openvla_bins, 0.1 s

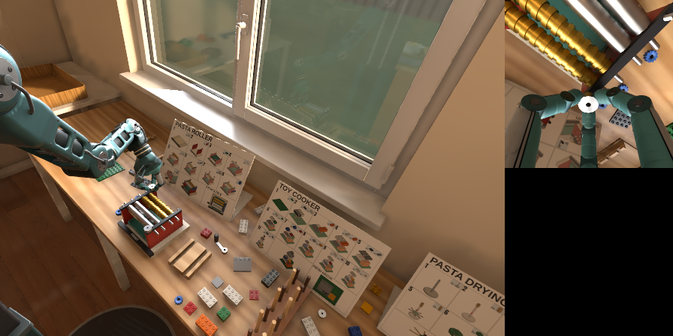R -394 71 1077, -11 76 65, -86 -39 31, 19, tips 0 -18 152, 15 9 152, -16 9 152. Base. Camera 918, 10 -76 -64

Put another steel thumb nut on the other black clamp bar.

128 128 128 123 161 155 8 128 128 128 128 128 128 128 128 128 128 128 128
